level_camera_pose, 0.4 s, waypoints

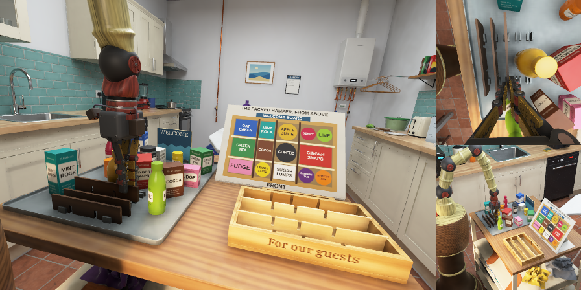R -212 221 473, 0 100 1, 22 -1 97, 4. Base. Camera 288, 1 22 97, 100 -7 0
R447555368500600501522499597004 B500500500

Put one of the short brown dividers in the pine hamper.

R451527368500600501516499599000
